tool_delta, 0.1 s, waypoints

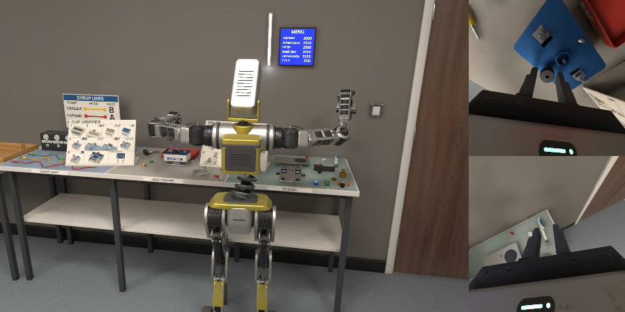R 679 407 2167, 30 72 63, 90 0 -43, 24. L -364 628 2203, 0 100 -1, 93 1 36, 36. Base. Camera 1591, 0 29 96, 100 -1 0

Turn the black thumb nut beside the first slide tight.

R500500500500500500500 L500500499500500421500
